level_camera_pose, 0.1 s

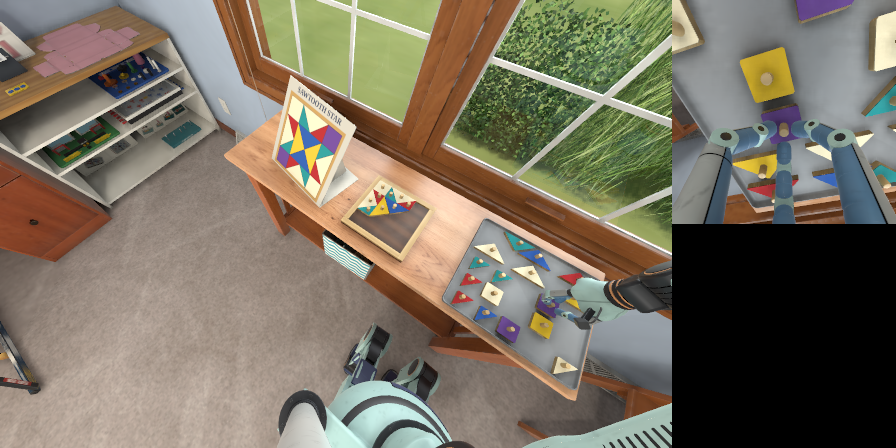R 605 648 74, 0 100 -1, -13 0 99, 20, tips 0 -18 147, 16 9 146, -16 9 146. Base. Camera 689, 0 90 44, 100 0 0
R651662268500600499487500599020t500500500i500500500m500500500 B500500500

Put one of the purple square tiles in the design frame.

R651664268500600500487500599012t500505500i497498500m504498500
